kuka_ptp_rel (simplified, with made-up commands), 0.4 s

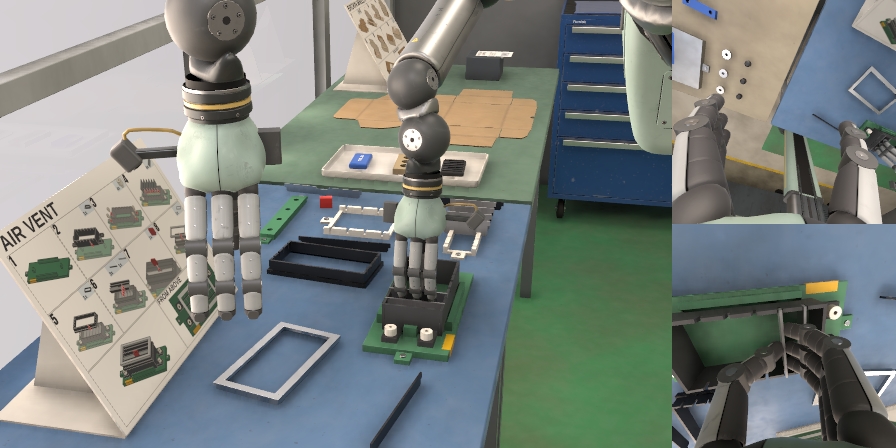R joints 80 37 -114 114 -57 -17 72, 396 -118 64, -1 15 -99, -1 99 15, 0, tips 0 -9 144, 23 8 146, 0 8 146, -23 8 146. L joints -35 128 28 111 -66 23 -114, 479 392 325, -1 1 -100, 34 -94 -1, 126, tips 0 76 145, 23 -74 147, 0 -74 147, -23 -74 147. Torso joints 890. Base. Camera 166 1087 679, 26 -88 -38, -96 -28 -2

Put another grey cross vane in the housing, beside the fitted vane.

R: PTP_REL {A1 -0.20, A2 -0.03, A3 -0.06, A4 -0.20, A5 0.17, A6 -0.11, A7 -0.20}
R: SET_thumb({thumb_x 0.0, thumb_y -8.7, thumb_z 3.2})
R: SET_index({index_x 0.0, index_y 3.8, index_z 2.0})
R: SET_middle({middle_x 0.0, middle_y 2.8, middle_z 1.4})
R: SET_ring({ring_x 0.0, ring_y 2.0, ring_z 1.0})
